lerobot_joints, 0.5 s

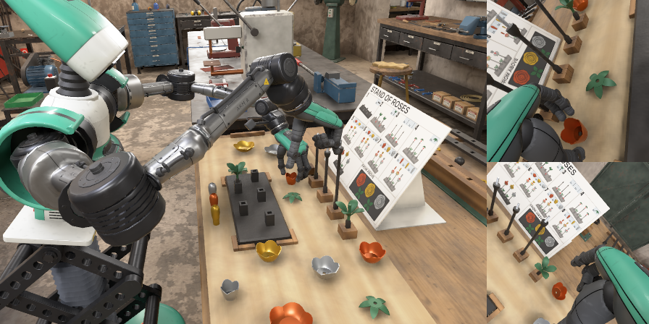R joints 115 58 -82 100 86 -74 24, 577 -205 258, 1 0 -100, 94 35 1, 72, tips 15 -12 123, 15 106 124, 6 44 75, -10 40 66, -22 39 59. L joints 94 45 -90 87 91 -48 -10, 610 123 43, 1 0 -100, -65 76 0, 46, tips 15 -17 124, 24 -77 125, 6 -77 125, -10 -40 66, -22 -39 60. Torso joints 187. Base. Camera 360 -895 598, 9 89 -44, 99 -12 -4
{"right_j1.pos": 114.9, "right_j2.pos": 57.8, "right_j3.pos": -81.7, "right_j4.pos": 99.9, "right_j5.pos": 86.1, "right_j6.pos": -73.6, "right_j7.pos": 23.8, "right_grip.pos": 75, "right_thumb_x.pos": 15.1, "right_thumb_y.pos": -12.3, "right_thumb_z.pos": 123.0, "right_index_x.pos": 15.2, "right_index_y.pos": 105.6, "right_index_z.pos": 123.7, "right_middle_x.pos": 6.3, "right_middle_y.pos": 43.7, "right_middle_z.pos": 74.6, "right_ring_x.pos": -9.8, "right_ring_y.pos": 39.7, "right_ring_z.pos": 66.5, "right_little_x.pos": -21.7, "right_little_y.pos": 38.8, "right_little_z.pos": 59.4, "left_j1.pos": 94.1, "left_j2.pos": 45.5, "left_j3.pos": -89.9, "left_j4.pos": 87.3, "left_j5.pos": 91.3, "left_j6.pos": -47.8, "left_j7.pos": -10.3, "left_grip.pos": 48, "left_thumb_x.pos": 15.0, "left_thumb_y.pos": -16.5, "left_thumb_z.pos": 124.3, "left_index_x.pos": 23.7, "left_index_y.pos": -77.1, "left_index_z.pos": 125.2, "left_middle_x.pos": 6.1, "left_middle_y.pos": -77.3, "left_middle_z.pos": 125.3, "left_ring_x.pos": -9.8, "left_ring_y.pos": -40.4, "left_ring_z.pos": 66.0, "left_little_x.pos": -21.6, "left_little_y.pos": -39.1, "left_little_z.pos": 59.7, "t1.pos": 186.8, "forward.pos": 0.0, "left.pos": 0.0, "turn_left.pos": 0.0}

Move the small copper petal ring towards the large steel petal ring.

{"right_j1.pos": 114.8, "right_j2.pos": 57.8, "right_j3.pos": -81.7, "right_j4.pos": 99.9, "right_j5.pos": 86.1, "right_j6.pos": -73.6, "right_j7.pos": 23.8, "right_grip.pos": 75, "right_thumb_x.pos": 14.9, "right_thumb_y.pos": -12.0, "right_thumb_z.pos": 123.1, "right_index_x.pos": 15.5, "right_index_y.pos": 105.6, "right_index_z.pos": 124.2, "right_middle_x.pos": 6.3, "right_middle_y.pos": 43.2, "right_middle_z.pos": 73.9, "right_ring_x.pos": -9.9, "right_ring_y.pos": 39.7, "right_ring_z.pos": 66.4, "right_little_x.pos": -21.5, "right_little_y.pos": 38.8, "right_little_z.pos": 59.3, "left_j1.pos": 94.1, "left_j2.pos": 45.5, "left_j3.pos": -90.0, "left_j4.pos": 87.3, "left_j5.pos": 91.2, "left_j6.pos": -47.8, "left_j7.pos": -10.3, "left_grip.pos": 34, "left_thumb_x.pos": 15.0, "left_thumb_y.pos": -22.5, "left_thumb_z.pos": 124.3, "left_index_x.pos": 23.7, "left_index_y.pos": -69.9, "left_index_z.pos": 125.2, "left_middle_x.pos": 6.1, "left_middle_y.pos": -69.5, "left_middle_z.pos": 125.3, "left_ring_x.pos": -10.3, "left_ring_y.pos": -40.5, "left_ring_z.pos": 66.0, "left_little_x.pos": -21.3, "left_little_y.pos": -39.0, "left_little_z.pos": 59.3, "t1.pos": 186.8, "forward.pos": -0.1, "left.pos": 0.0, "turn_left.pos": 0.0}
